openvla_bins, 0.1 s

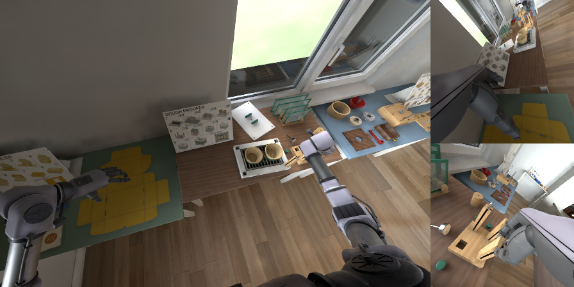R 581 40 836, 0 45 89, 97 -22 11, 17, tips 14 29 124, 22 60 125, 5 61 125, -12 42 56, -27 39 52. L -405 179 569, 0 45 89, -68 65 -33, 96, tips 15 12 123, 26 -105 124, 5 -106 125, -16 -106 122, -40 -102 103. Base. Head -17 63. Camera 1802, 0 -45 -89

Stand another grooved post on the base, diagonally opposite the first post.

127 120 113 128 128 128 6 128 128 128 128 128 128 128 128 128 128 128 128 128 129 127 128 128 128 128 128 128 255 128 128 128 128 128 128 128 128 128 128 128 128 128 128 128 128 128 128 128 128
